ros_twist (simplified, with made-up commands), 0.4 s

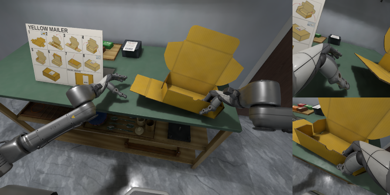R 508 -189 61, -21 46 -87, 98 2 -22, 0, tips 17 40 133, 25 54 135, 7 53 133, -11 53 129. L 623 183 53, 30 -75 -59, -95 -25 -16, 97, tips 9 6 134, 25 -107 136, 7 -106 135, -12 -107 131. Base. Camera 131 10 562, 64 8 -76, 12 -99 0

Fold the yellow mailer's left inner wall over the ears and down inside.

right_twist: {linear: {x: 0.000, y: -0.001, z: -0.008}, angular: {x: -0.05, y: 0.00, z: 0.00}}
right_gripper: {position: 0.000}
right_thumb: {thumb_x: 0.000, thumb_y: 0.000, thumb_z: 0.000}
right_index: {index_x: 0.000, index_y: 0.000, index_z: 0.000}
right_middle: {middle_x: 0.000, middle_y: 0.000, middle_z: 0.000}
right_ring: {ring_x: 0.000, ring_y: 0.000, ring_z: 0.000}
left_twist: {linear: {x: -0.011, y: -0.124, z: 0.002}, angular: {x: -0.06, y: 0.43, z: 0.07}}
left_gripper: {position: 0.069}
left_thumb: {thumb_x: 0.006, thumb_y: -0.033, thumb_z: 0.000}
left_index: {index_x: -0.001, index_y: 0.019, index_z: 0.000}
left_middle: {middle_x: 0.000, middle_y: 0.036, middle_z: 0.000}
left_ring: {ring_x: 0.000, ring_y: 0.036, ring_z: 0.000}
cmd_vel: {linear: {x: 0.000, y: 0.000}, angular: {z: 0.000}}
